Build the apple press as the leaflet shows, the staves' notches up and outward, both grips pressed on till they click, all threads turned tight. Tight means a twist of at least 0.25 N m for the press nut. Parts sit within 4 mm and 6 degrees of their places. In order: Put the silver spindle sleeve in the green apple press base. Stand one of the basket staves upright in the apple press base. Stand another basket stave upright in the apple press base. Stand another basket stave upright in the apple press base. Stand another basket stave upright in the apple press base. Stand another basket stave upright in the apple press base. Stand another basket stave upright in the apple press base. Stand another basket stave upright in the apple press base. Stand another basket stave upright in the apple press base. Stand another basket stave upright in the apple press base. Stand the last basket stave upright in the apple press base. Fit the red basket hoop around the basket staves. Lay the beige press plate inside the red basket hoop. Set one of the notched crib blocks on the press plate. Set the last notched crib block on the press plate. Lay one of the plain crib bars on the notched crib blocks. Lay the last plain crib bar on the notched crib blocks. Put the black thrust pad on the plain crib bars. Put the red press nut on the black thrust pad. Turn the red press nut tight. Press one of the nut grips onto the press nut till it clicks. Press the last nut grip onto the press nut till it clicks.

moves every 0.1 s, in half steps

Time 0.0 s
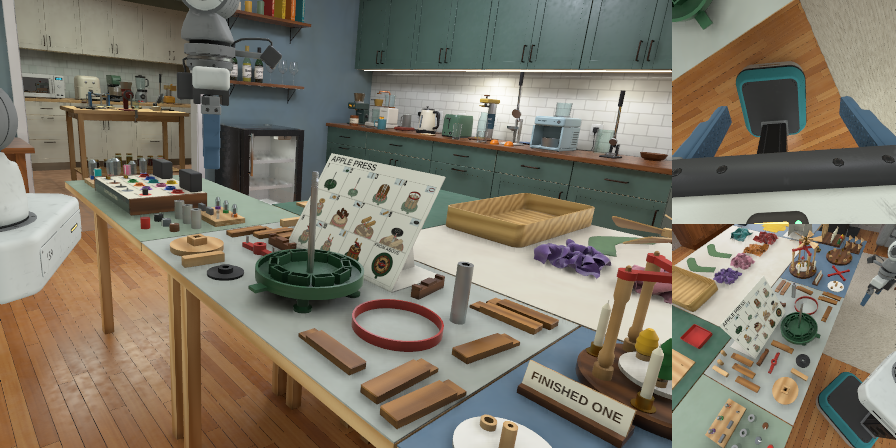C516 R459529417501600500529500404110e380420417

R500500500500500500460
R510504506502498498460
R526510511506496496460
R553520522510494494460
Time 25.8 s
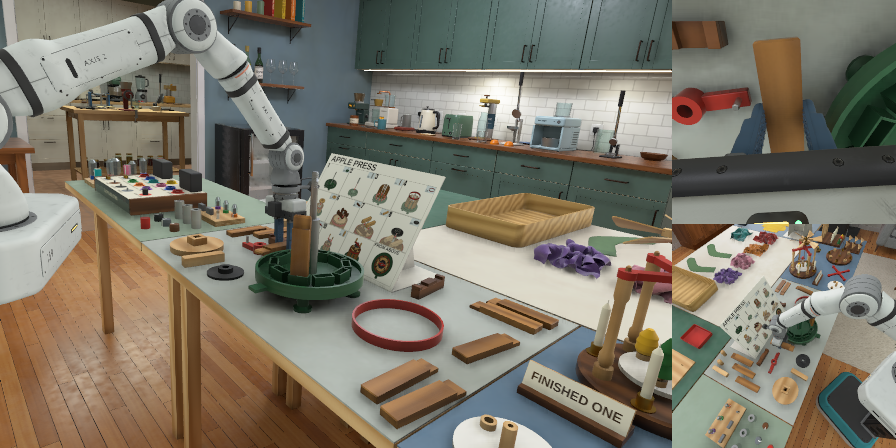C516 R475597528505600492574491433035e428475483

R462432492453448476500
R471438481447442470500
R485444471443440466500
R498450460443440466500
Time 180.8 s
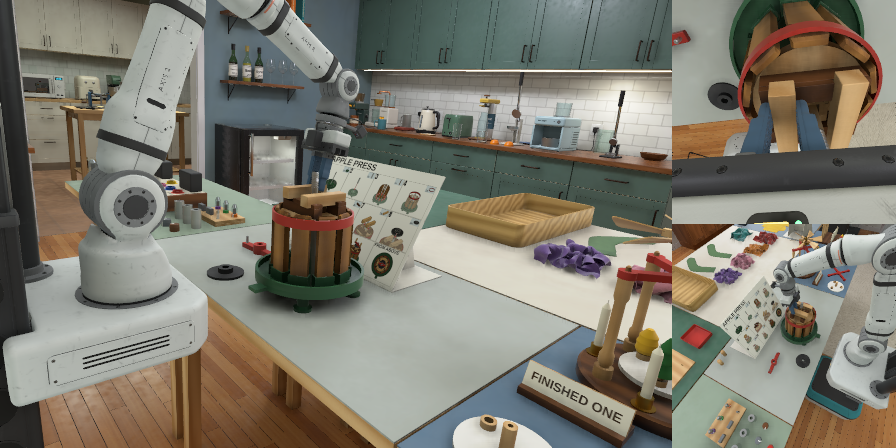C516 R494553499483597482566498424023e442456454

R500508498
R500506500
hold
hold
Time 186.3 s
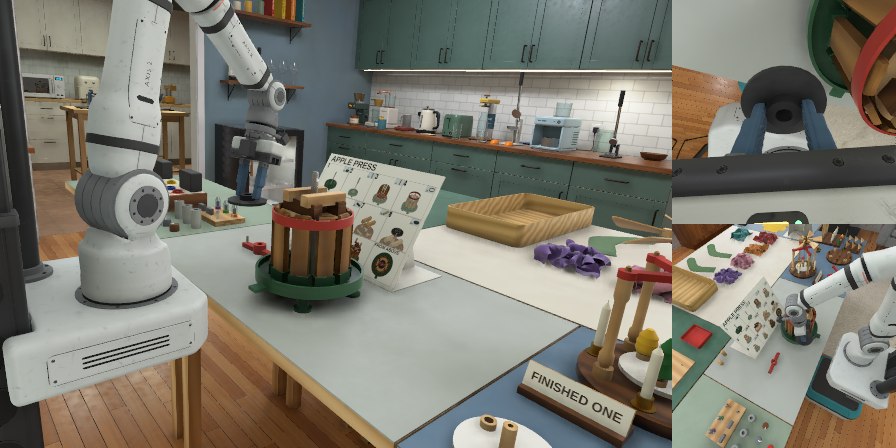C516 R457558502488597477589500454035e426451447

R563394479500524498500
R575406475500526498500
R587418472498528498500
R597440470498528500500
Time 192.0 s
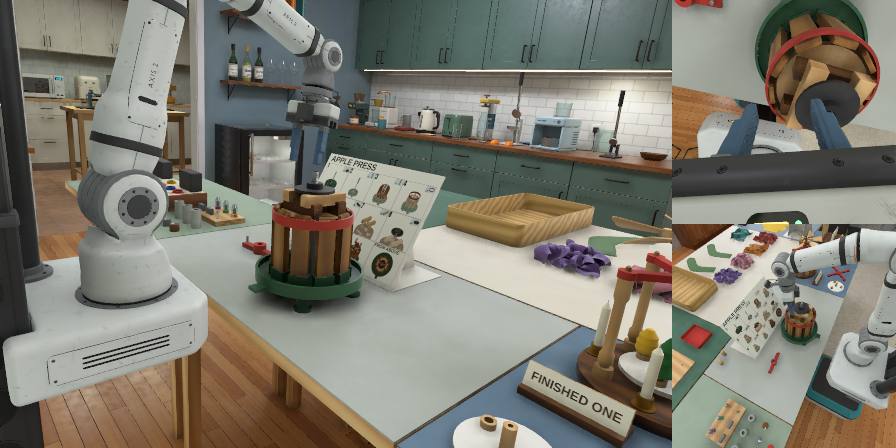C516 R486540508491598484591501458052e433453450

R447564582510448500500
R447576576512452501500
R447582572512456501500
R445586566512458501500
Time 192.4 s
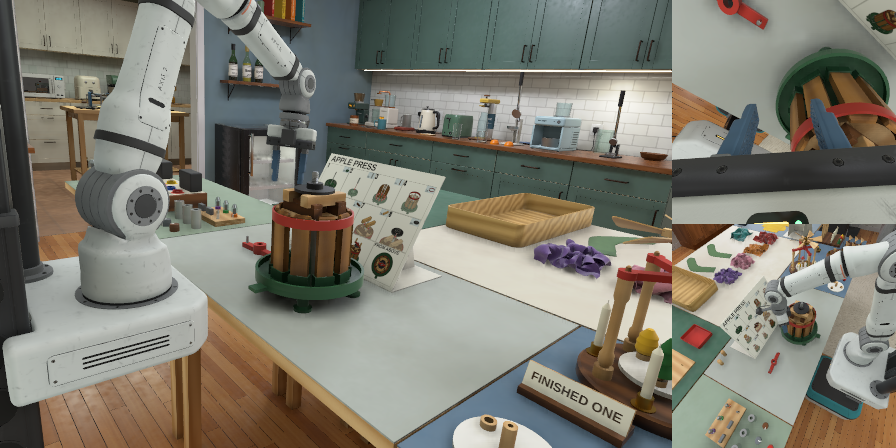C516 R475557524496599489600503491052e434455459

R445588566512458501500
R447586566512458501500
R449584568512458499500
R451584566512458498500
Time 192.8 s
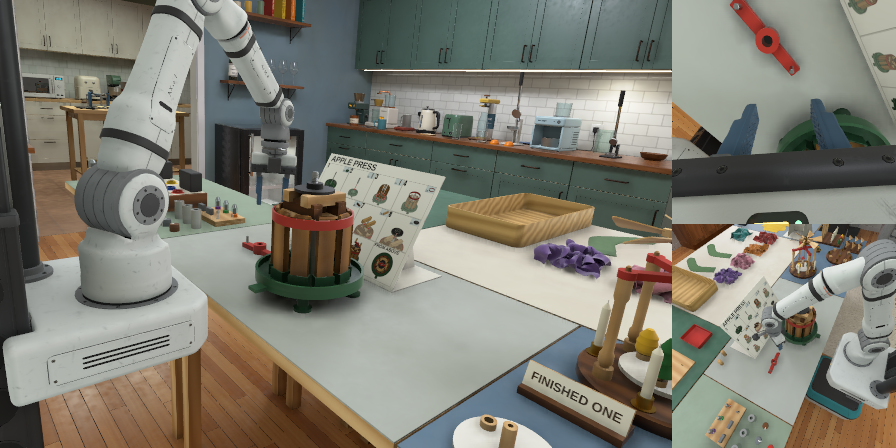C516 R463575539499600495597502523052e435459471

R454580558512464498500
R466572543508472500500
R477560529506482500500
R489548514504490500500
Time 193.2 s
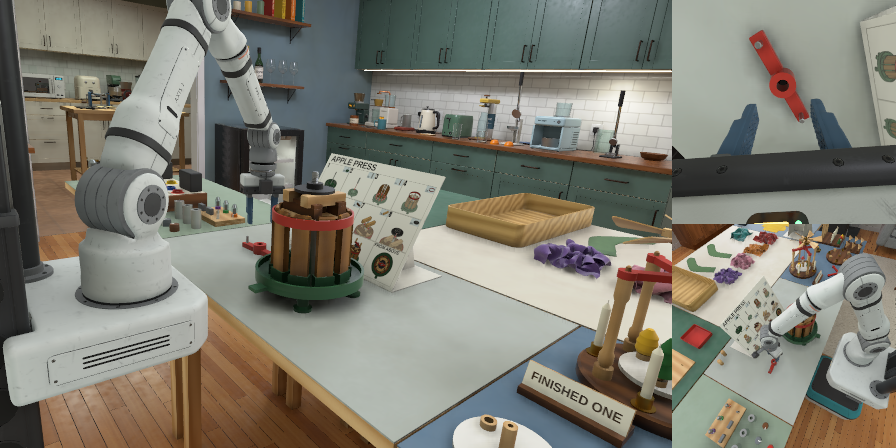C516 R457590547500600500591500541052e435465483

R494532504
R498514500
R500504500
hold
hold
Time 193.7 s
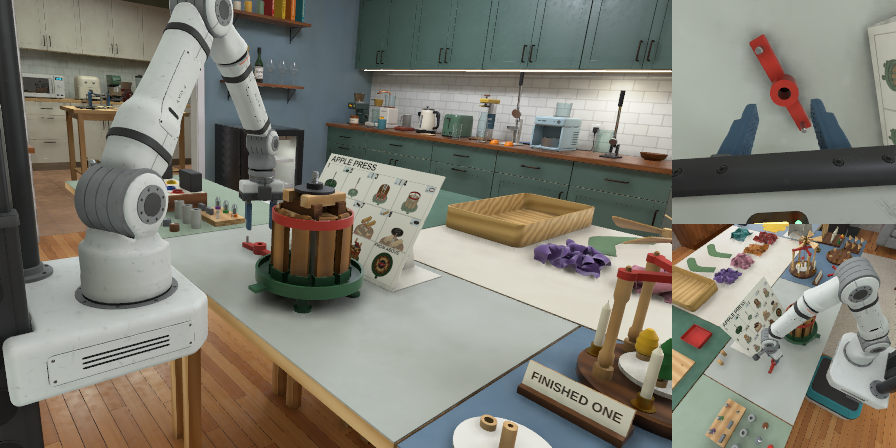C516 R456593548500600501591500542052e435467485

R500516500
R500532500
R500546500
R500548500
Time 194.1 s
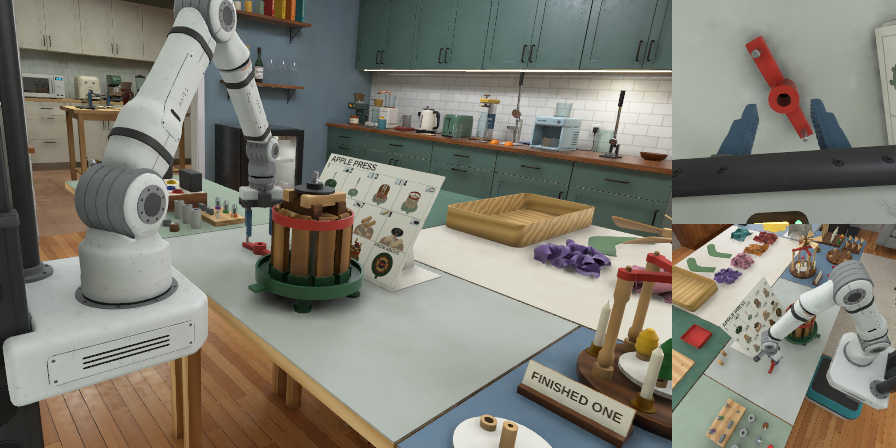C516 R456599548500600501591500541052e437470489

R500544500
R500536500502500500473
R500520500
hold
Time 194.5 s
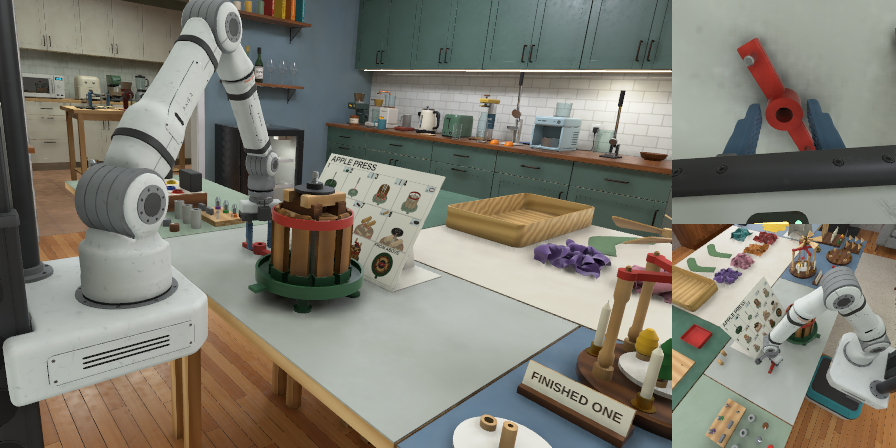C516 R456606548500600501591500541041e438473493

hold
hold
hold
R500496500
R500480500
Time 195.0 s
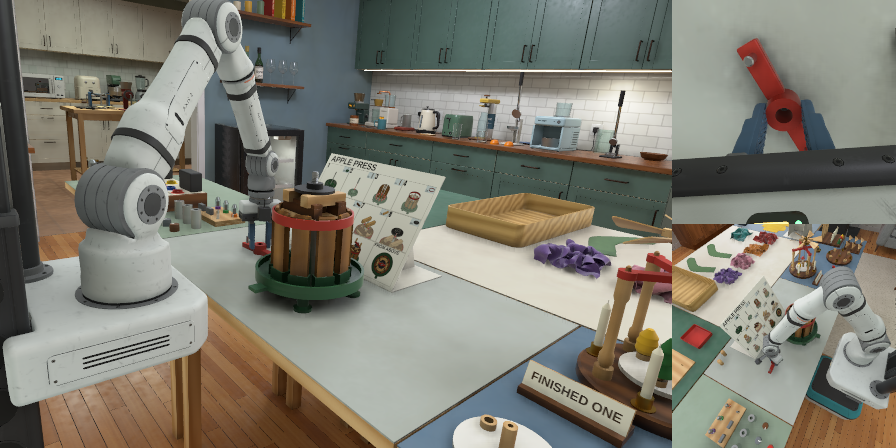C516 R456606548500600502591500541033e438473493

R502456498
R508430492500498498500
R515408483498494498500
R529394469498490500500
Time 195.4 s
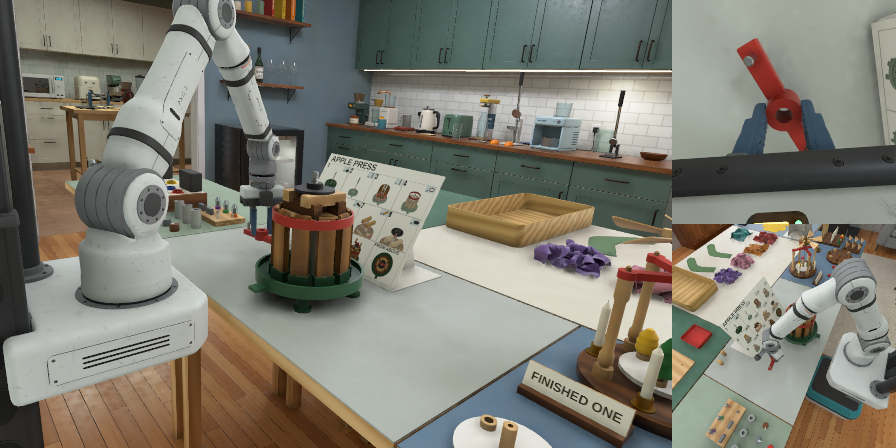C516 R458593546501600501590499543033e436467485

R542388454500484500500
R552390444502480498500
R554392442502480498500
R554392442502480496500
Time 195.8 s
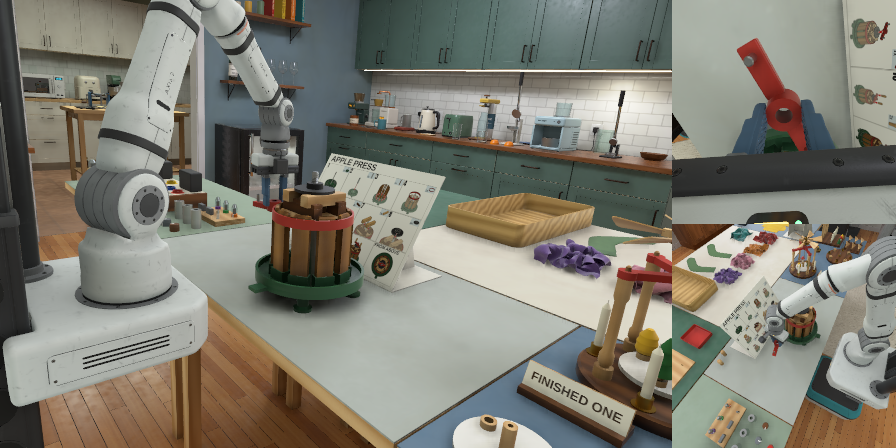C516 R468570535501600502584498555033e434457465

R552390442502478494500
R551392438504480494500
R553398432504484494500
R557408422
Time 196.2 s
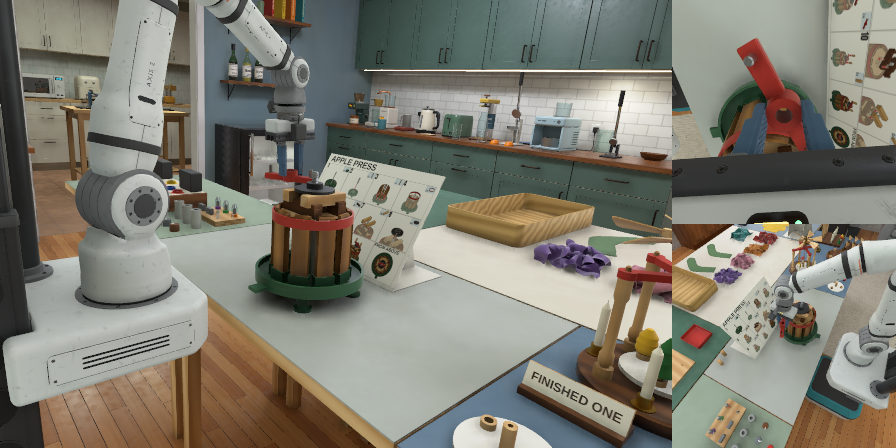C516 R479547521505600505575493566033e428452448

R556420412498496498500
R554438400496502502500
R550454396494508504500
R538474406494510506500
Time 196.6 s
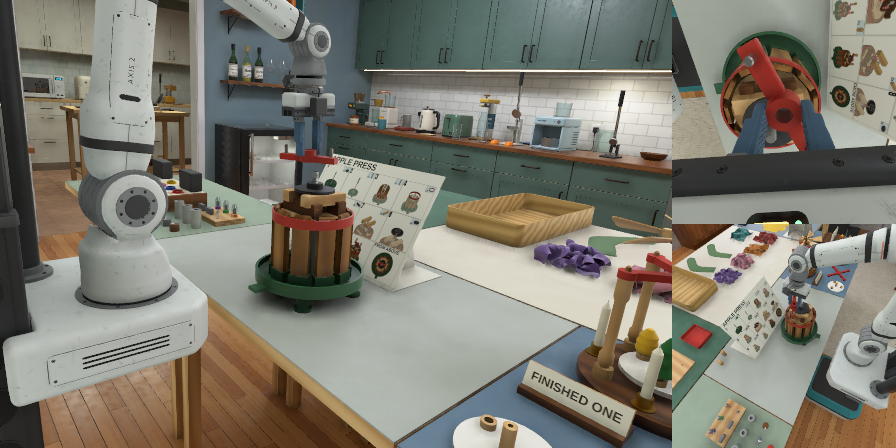C516 R491533501504600503576495565033e423450437

R529494423496508506500
R518512451496506504500
R507524476498504502500
R502518494
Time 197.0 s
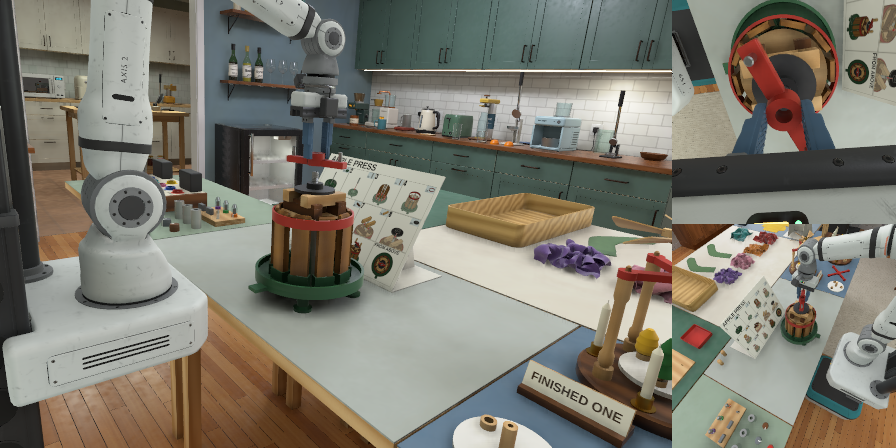C516 R495535489500600501579499561033e422450436

hold
R500498500
hold
hold
R500500500
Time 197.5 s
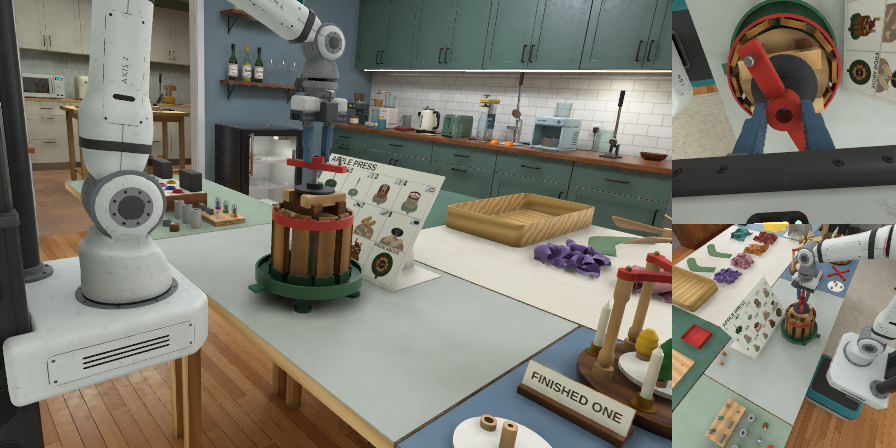C516 R495536489500600501579499561033e422450436

hold
R500504500
R500506500
R500508500
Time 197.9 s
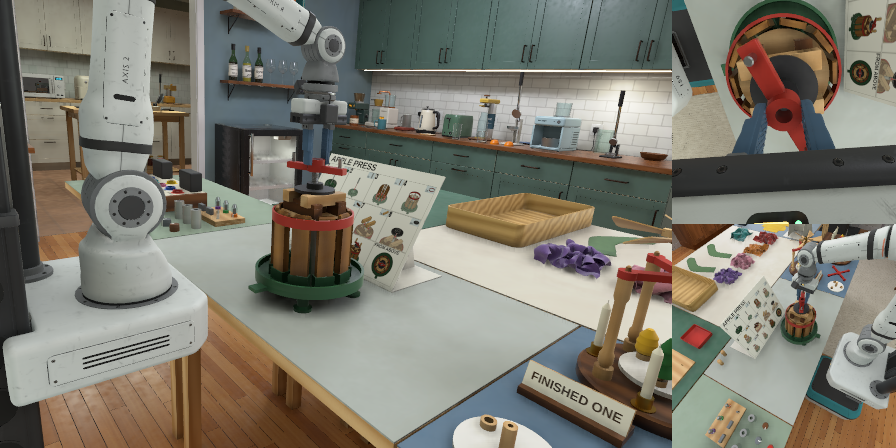C516 R495538489500600501579499561033e423450436

R500506500
R498506500
R498506500
R500508500
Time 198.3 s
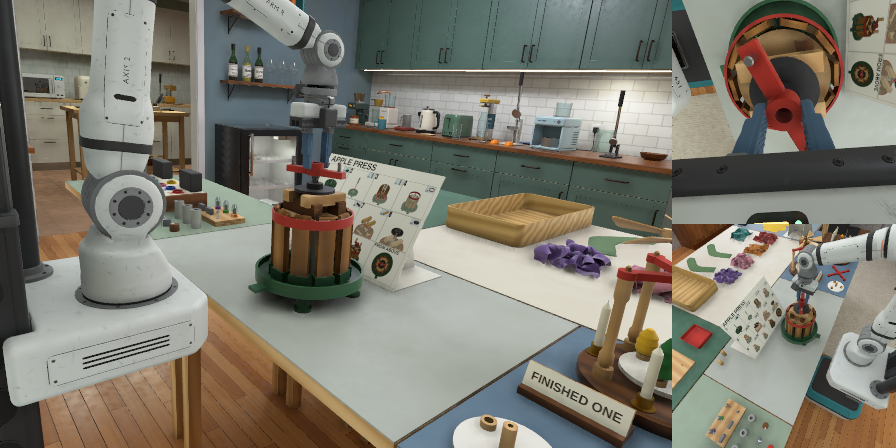C516 R495539489500600501579499561033e423450437

R500506500
R500506500
R500498500
hold
hold
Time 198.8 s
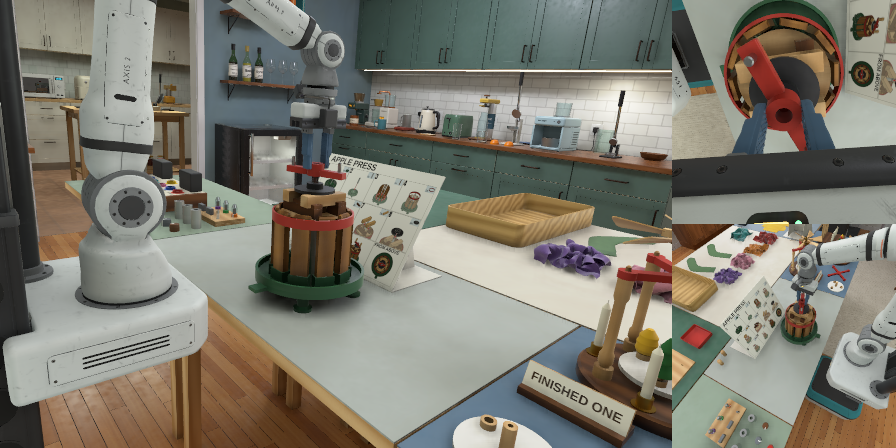C516 R495539489500600501579499561033e423450437

hold
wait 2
R500498500500544500500
R500498500500590500500
R500498500500608502500
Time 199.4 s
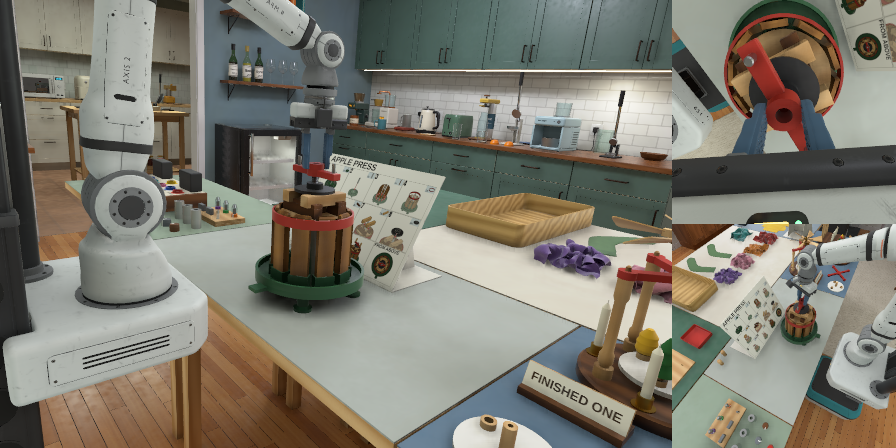C516 R495540489501600501597499524033e423450437

R500498500500608502500
R500498500500608502500
R500498500500608502500
R500498500500608502500
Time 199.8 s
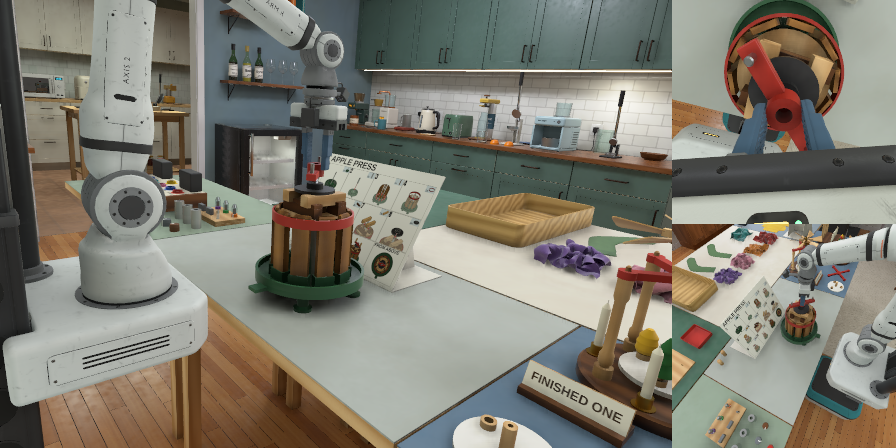C516 R495540489501600501584499446033e423450437

R500498500500608502500
R500498500500608502500
R500498500500608502500
R500498500500610502500
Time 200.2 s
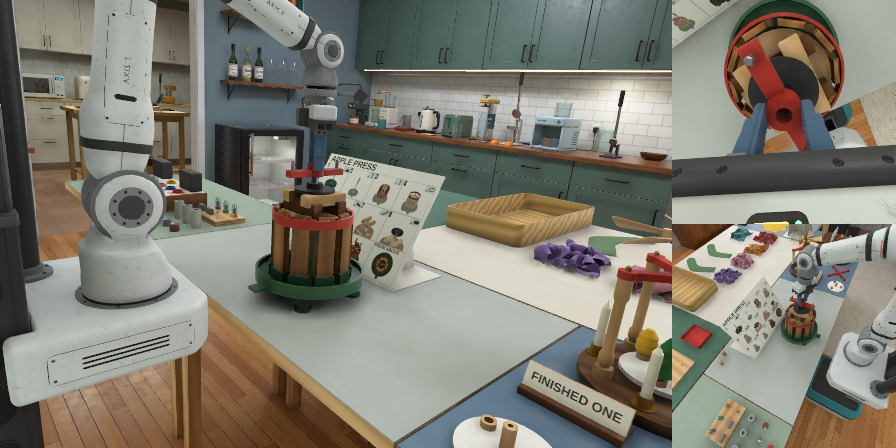C516 R495540489501600500520500402033e423450437

R500498500500610502500
R500498500500608502500
R500498500500608502500
R500498500500608502500
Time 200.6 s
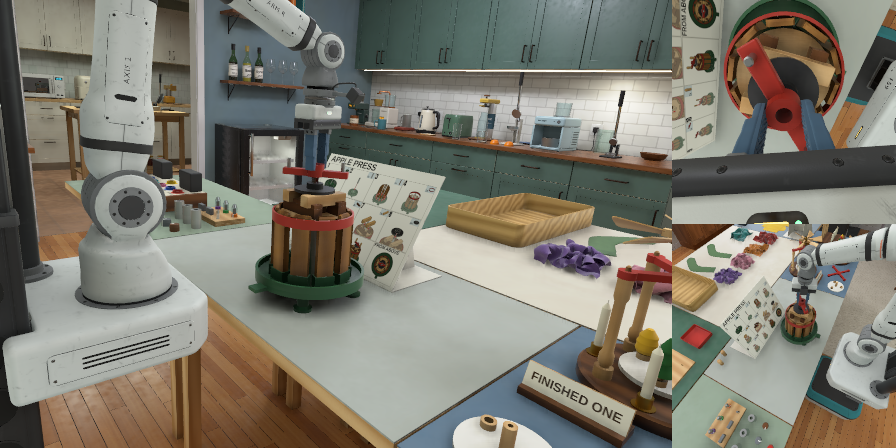C516 R495540489500600500443500418033e424450437

R500498500500604500500
R500498500500584500500
R500498500500558500500
R500498500500534500500
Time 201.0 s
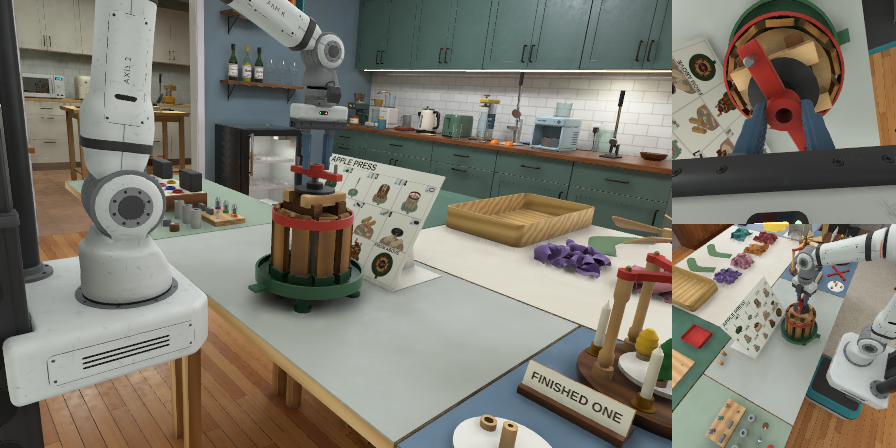C516 R495540489500600500408501460033e424450437

R500500500500520500511
R500500500500510500500
hold
hold
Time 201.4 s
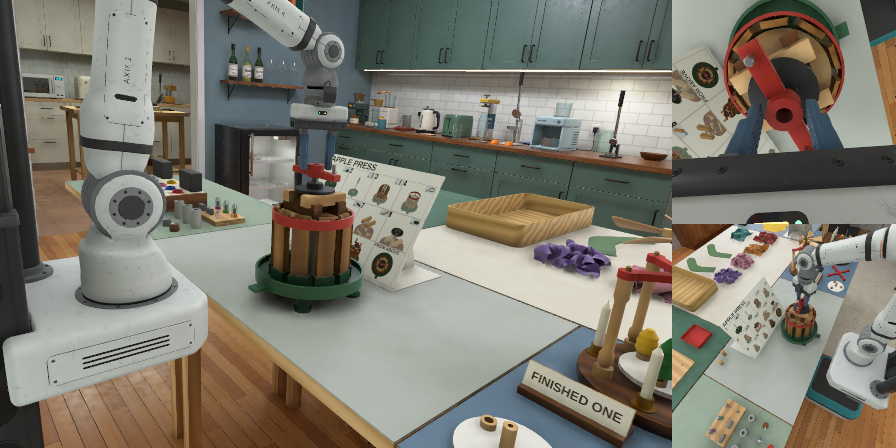C516 R495540489500600500406501466044e424450437

hold
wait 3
R500492500
R498482500
R496476494
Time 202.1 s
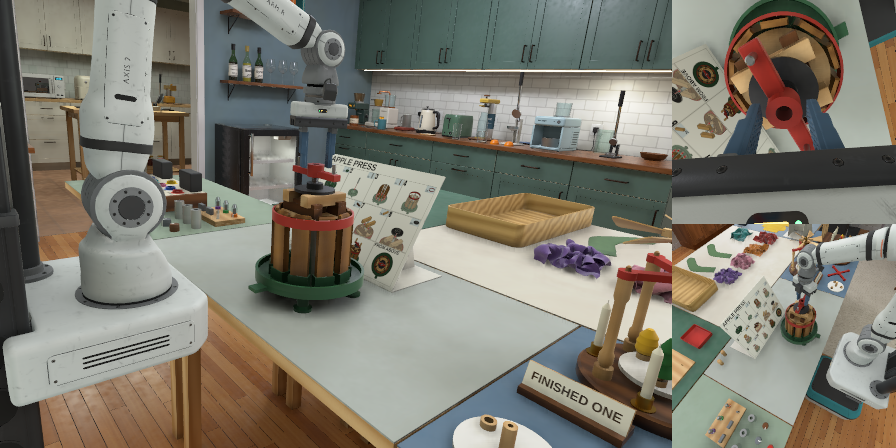C516 R495538489500600500406500466044e423450437

R494476488500500500460
R489482472500500500460
R482490461500498500460
R474504457500486500465
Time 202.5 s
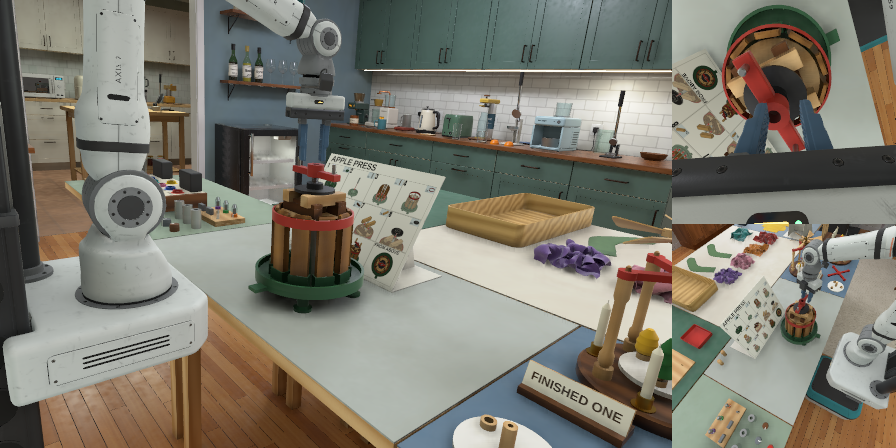C516 R492535484500600501406501465026e418450433

R469518465500474500500
R465530487500468500500
R466534507500466500500
R467532529500464500500
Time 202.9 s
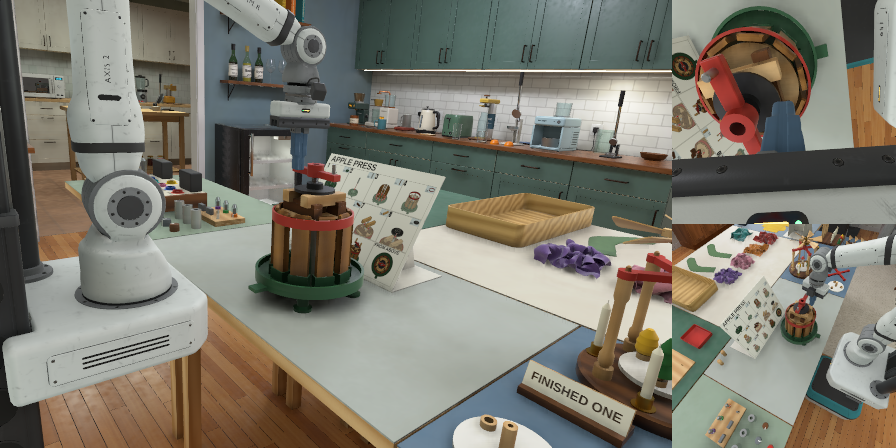C516 R485540480501600501416501446000e413450430

R472522547500466502500
R485512567500466502500
R507504580500466500500
R541502578500466500500
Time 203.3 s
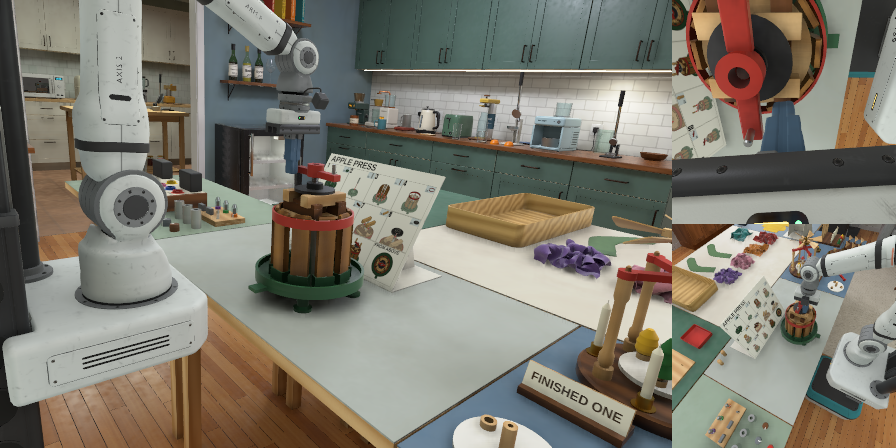C516 R482543494500600500433500426000e419450434

R573500565500466500500
R595502532502466500500
R602502490502466500500
R584500444502466500500
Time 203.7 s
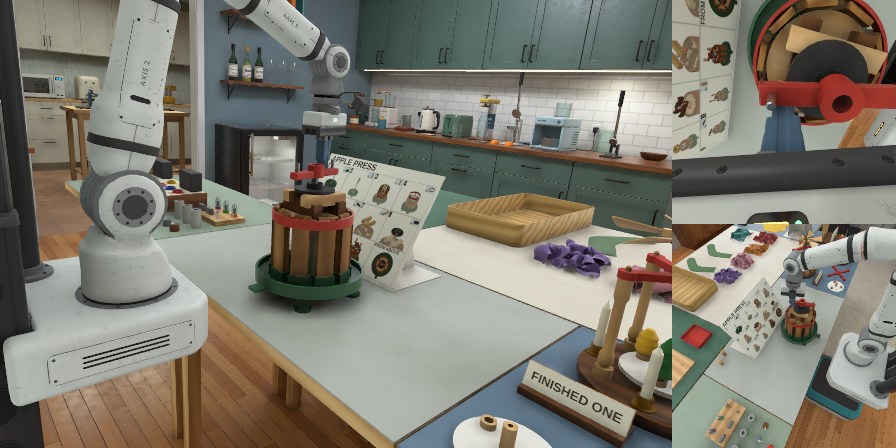C516 R500544501500600500454500411000e433452445

R557500416500466500500
R512500399500466498500
R472500401500466498500
R431500425500466498500
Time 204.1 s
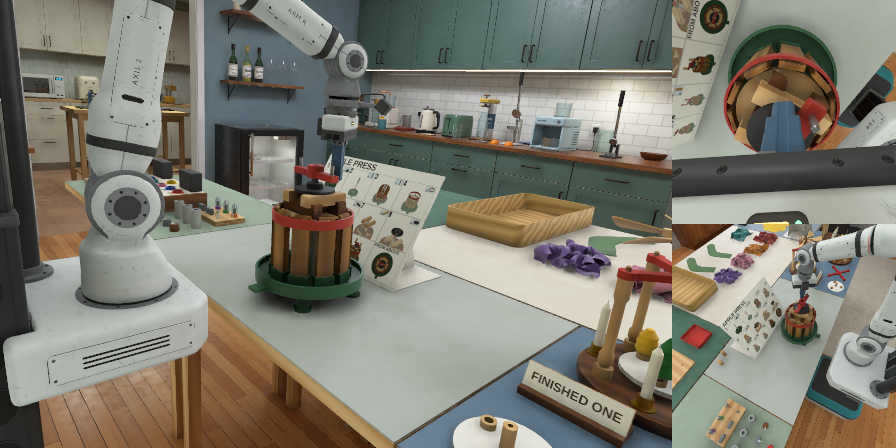C516 R505544481500600501477501403000e429451439

R406500460500466500500
R400500504498466500500
R408500544498466500500
R439502579498466502500
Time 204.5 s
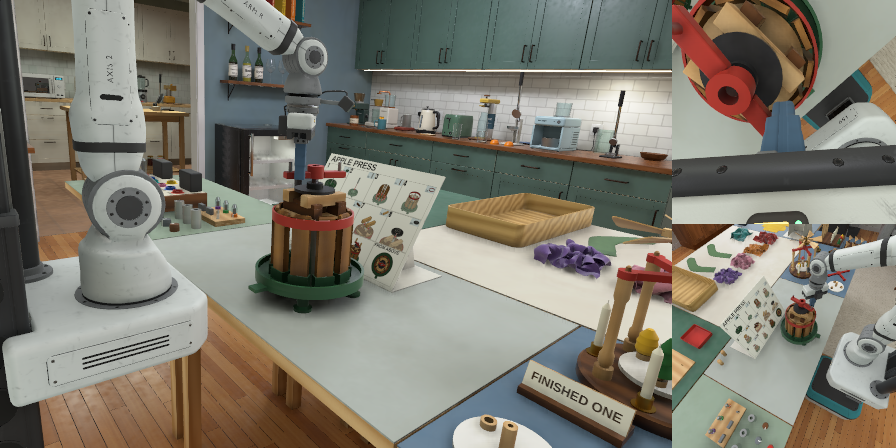C516 R485544480501600500503500400000e414450430

R474502599500466502500
R522502601500466502500
R560500584502466502500
R590502548502468500500
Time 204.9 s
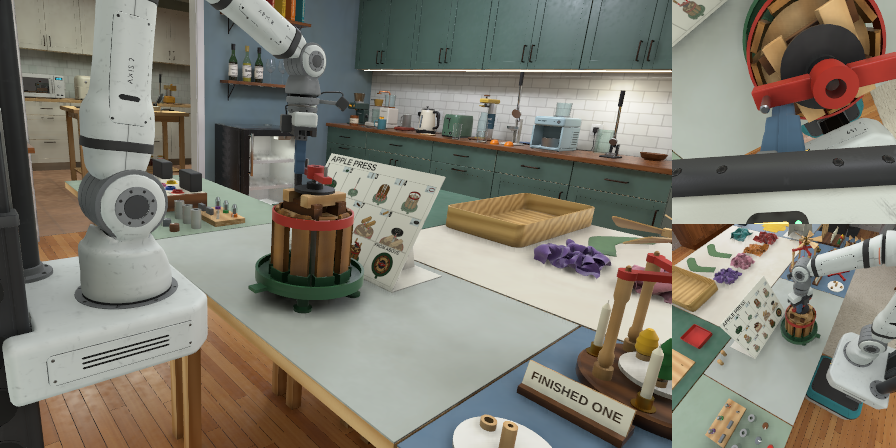C516 R487544500500600500528500404000e425451440

R602502508502468500500
R592502462500466500500
R571502425500466500500
R528500403502466498500
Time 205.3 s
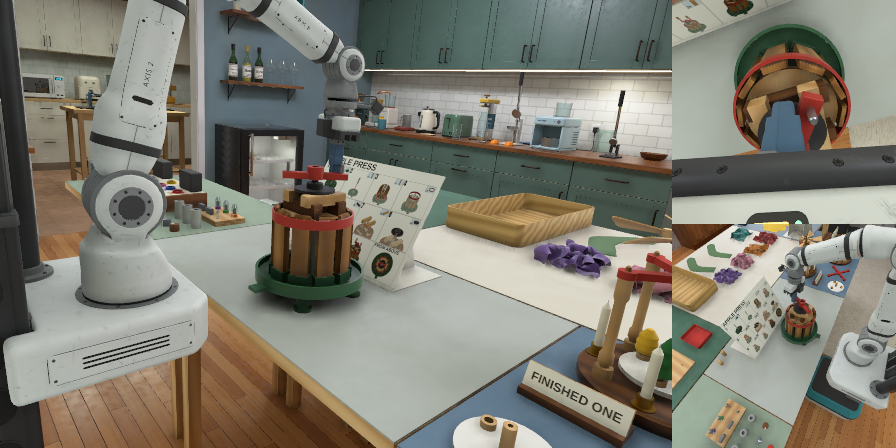C516 R506545494499600500551501414000e435452445

R488500398500466498500
R444500416500466498500
R416500443500466500500
R399500484498466500500
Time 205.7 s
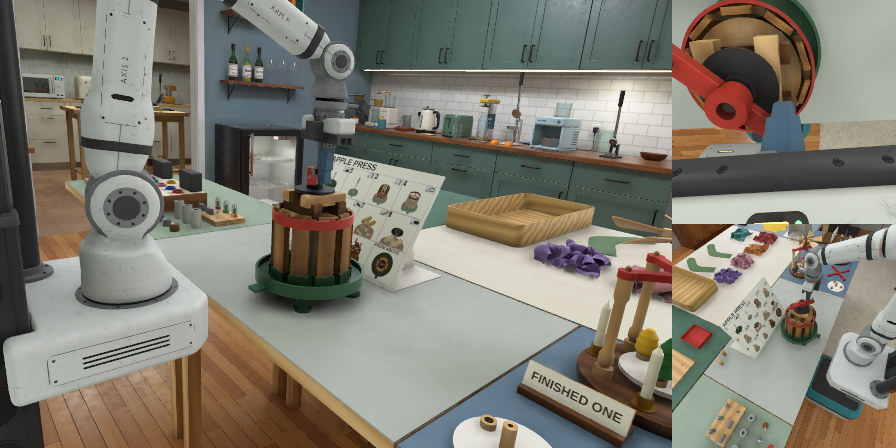C516 R497545477500600501571501429000e422450435

R401500526498466500500
R427500569498466500500
R460500594500466502500
R506502602500466502500
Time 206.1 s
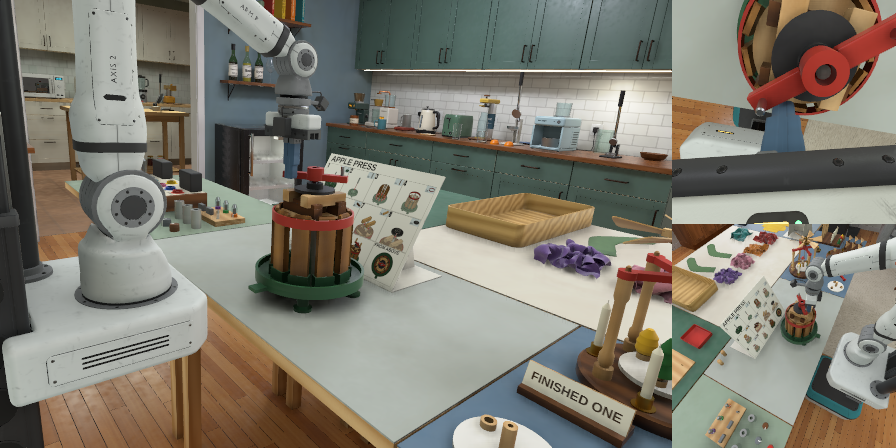C516 R482545488501600500586500449000e417450432

R544502592500466502500
R579502563502466500500
R599502526502466500500
R599502478502466500500
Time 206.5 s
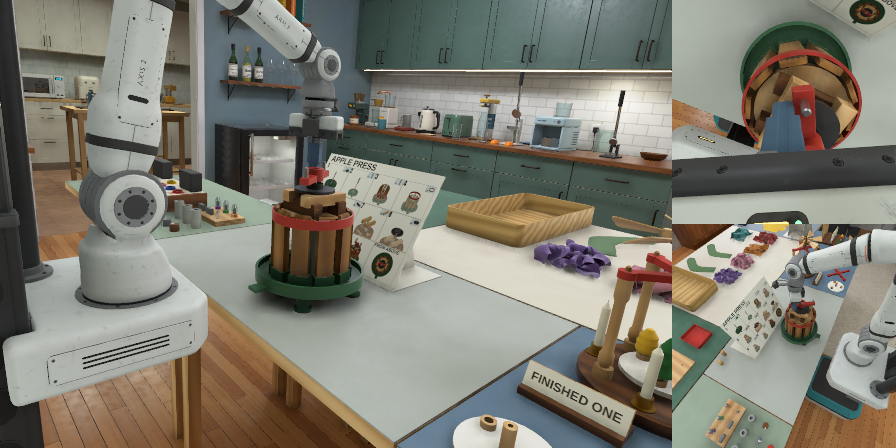C516 R496546502500600500596500473000e431452445

R584502442502466500500
R546500410500466498500
R508500398500466498500
R460500406500466498500
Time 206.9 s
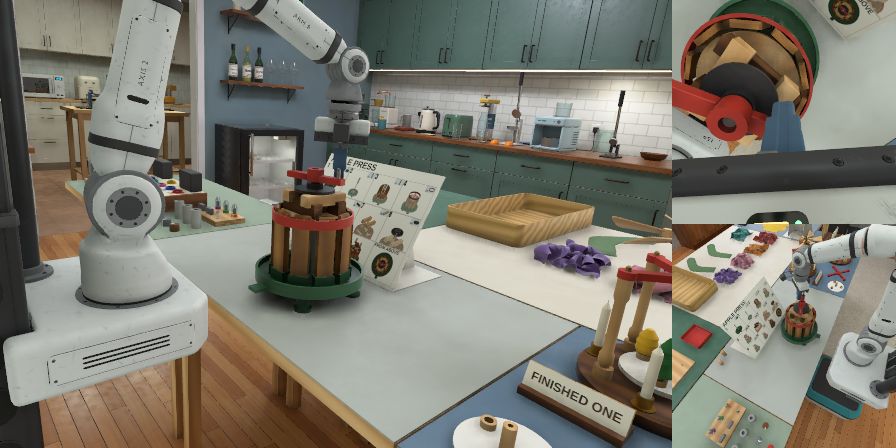C516 R507546485500600500600500498000e432452441

R427500429500466500500
R403500470498466500500
R398500508498466500500
R418500541500466500500
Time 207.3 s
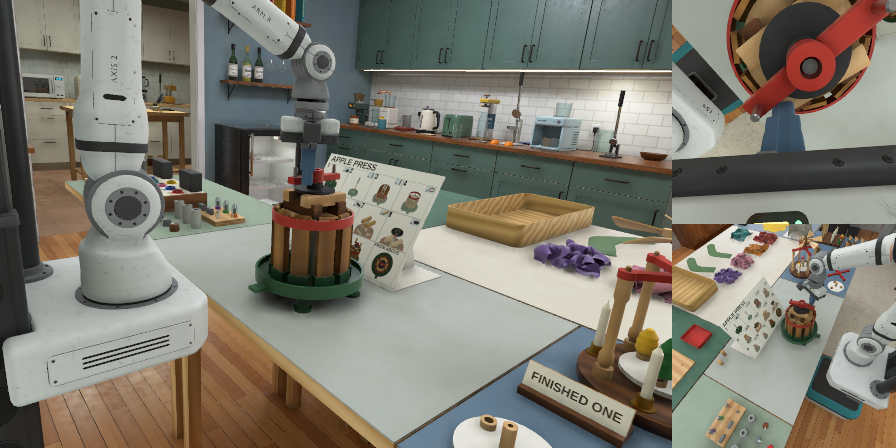C516 R489546477501600500597499524000e416450432

R444500560500466500500
R475502561500466502500
R494500550500466502500
R503500534500466502500
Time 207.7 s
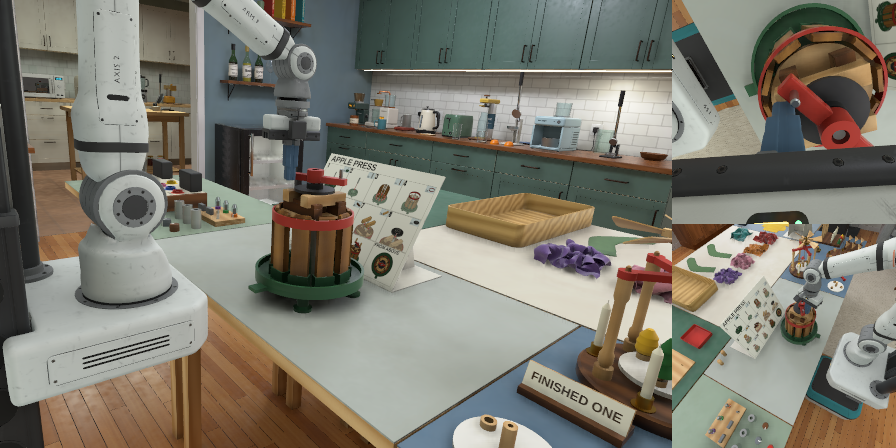C516 R481546489500600500588500547000e417450432

R505500520502468500500
R502500510502480500500
hold
hold
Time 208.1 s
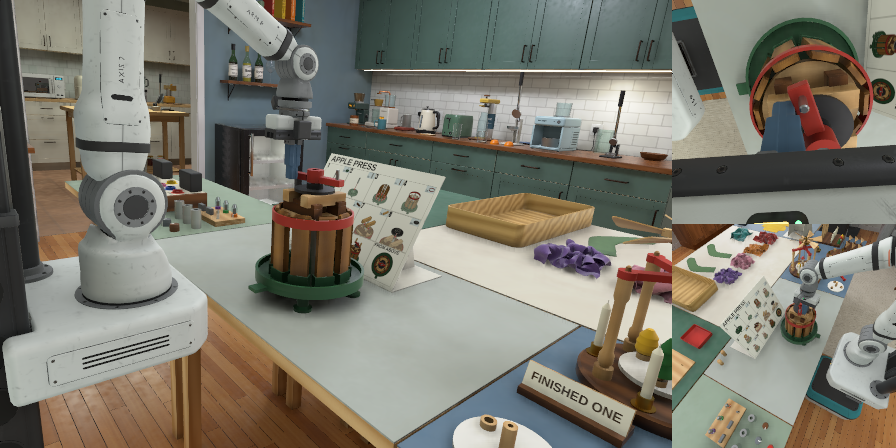C516 R482546492500600500580500560000e419450434

hold
R500480498
R502460498500500500540
R506454498500500500540
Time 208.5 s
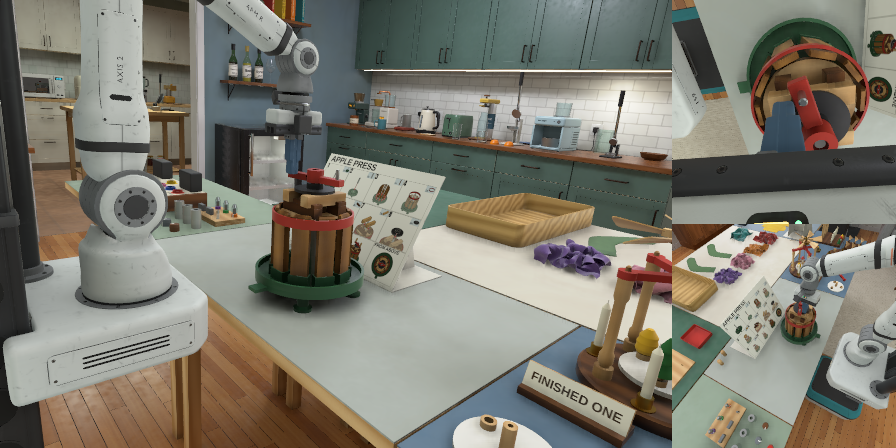C516 R482542492500600501580499560000e418450433

R516462497500502500540
R542476492500506500540
R562494487500510500537
R556510488500512500500
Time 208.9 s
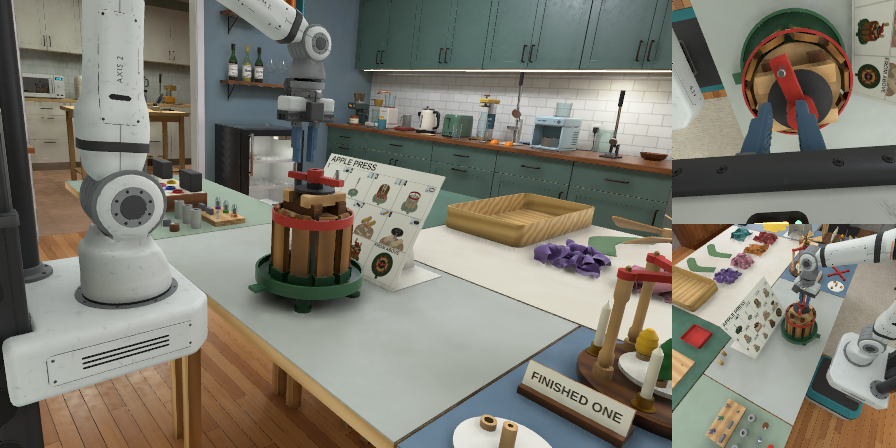C516 R490537490500600501582499557027e420450435

R536518493500512500500
R516524495
R506528500
R502520500
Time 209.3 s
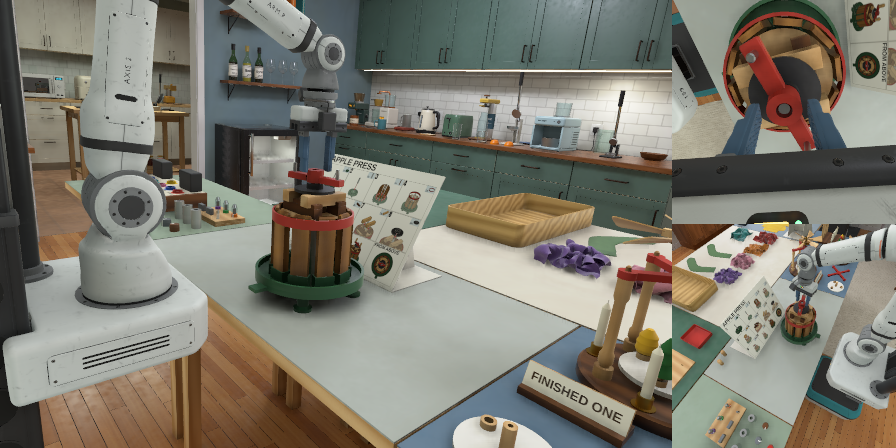C516 R495542489500600501585500552046e424450437

R500508500
hold
R498500500500502500479
hold
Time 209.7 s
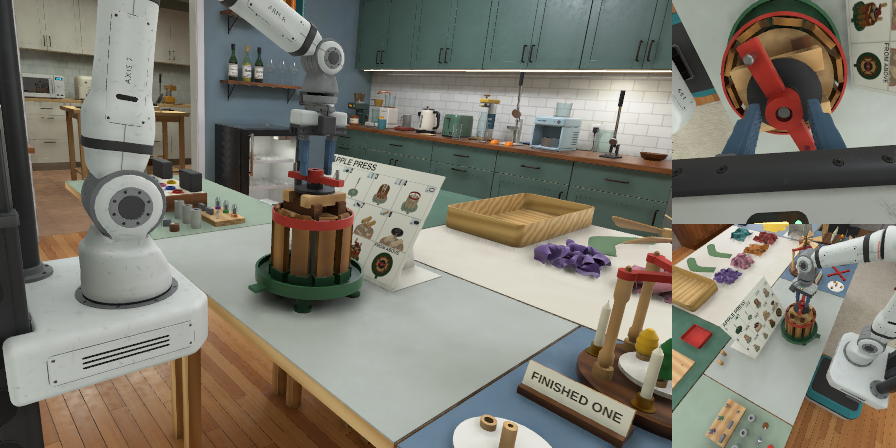C516 R495543489500600501585500552046e424450438

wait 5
R500498500500500500490
hold
hold
hold
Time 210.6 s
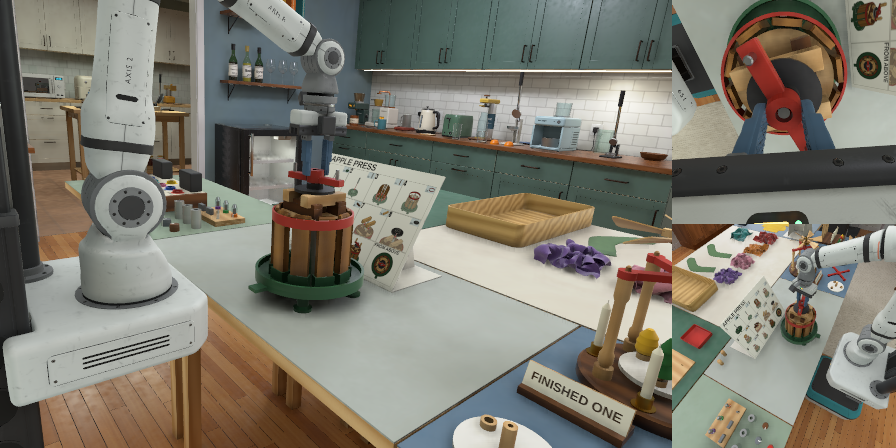C516 R495543489500600501586499552033e424450438

hold
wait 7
R500498500500542500500
R500498500500584500500
R500498500500600500500
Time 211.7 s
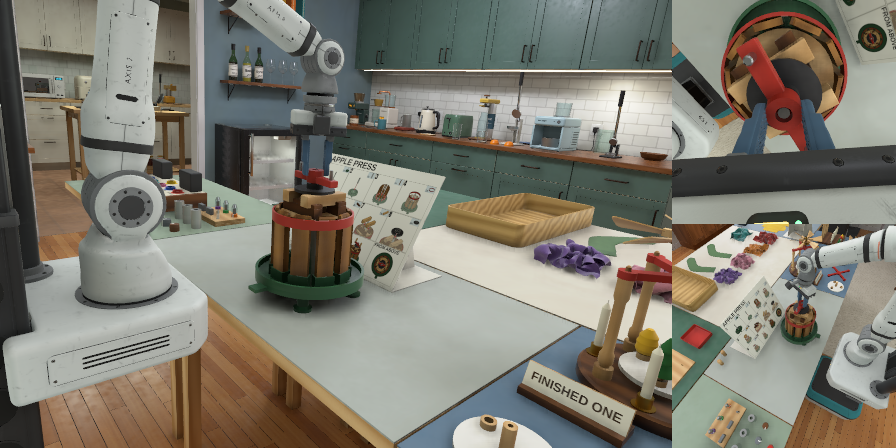C516 R495543489500600501599500515033e424450438

R500498500500602500500
R500498500500602500500
R500498500500602500500
R502498500500602502500
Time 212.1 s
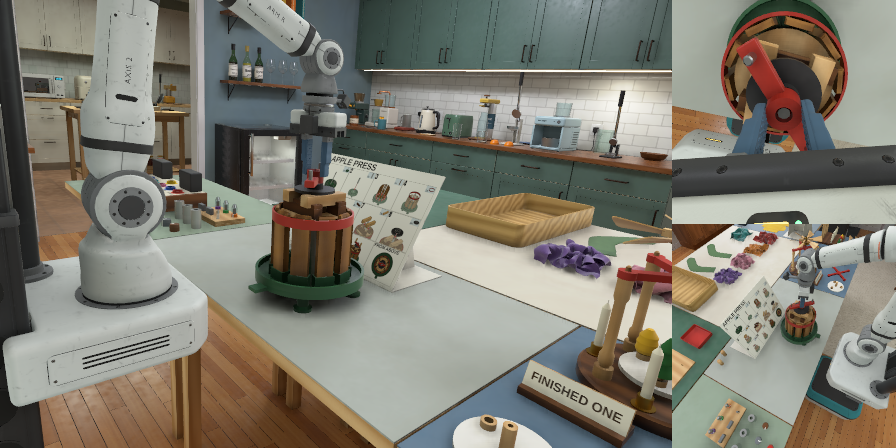C516 R495543489501600501582500443033e424450437

R502498500500602502500
R502498500500602502500
R502498498500602500500
R502498498500602500500
